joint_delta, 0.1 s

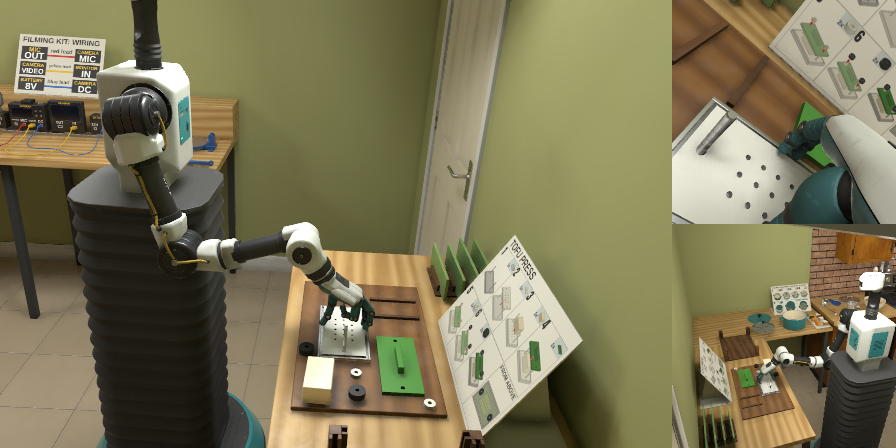R joints 12 3 96 2 -71 -2, 513 -250 50, 1 -4 -100, 100 3 1, 85, tips 15 -5 124, 23 93 125, 6 97 125, -10 40 65, -21 39 59. Torso joints 462. Base. Camera 497 -1363 816, -2 91 -42, 100 5 6

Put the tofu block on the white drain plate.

R504537547532449514490t500508500i500498500m500495500r500500501l500500501 B500500500
